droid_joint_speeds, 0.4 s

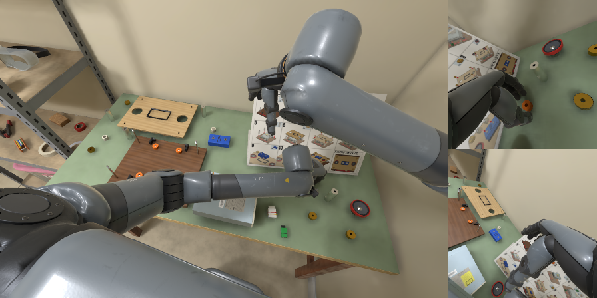R joints 64 38 -52 126 50 -91 57, 486 57 1168, 0 -1 -100, 86 51 -1, 96, tips 17 -13 122, 29 106 123, 6 107 125, -18 107 121. L joints 37 9 -62 80 20 -54 28, 530 -143 850, -1 1 -100, -72 70 1, 37, tips 17 -20 123, 26 -73 125, 6 -74 124, -13 -40 67. Torso joints 746. Base. Camera 120 25 1492, 56 20 -80, 34 -94 0

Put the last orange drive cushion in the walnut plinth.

[0.00, 0.00, 0.00, 0.00, 0.00, 0.00, 0.00, 0.00, 0.000, 0.000, 0.000, 0.000, 0.000, 0.000, 0.000, 0.000, 0.000, 0.000, 0.000, 0.000, -0.01, -0.02, -0.02, -0.08, -0.02, 0.07, 0.00, 0.61, 0.000, 0.000, 0.000, 0.000, 0.000, 0.000, 0.000, 0.000, 0.000, 0.000, 0.000, 0.000, 0.000, 0.000, 0.000, 0.000]
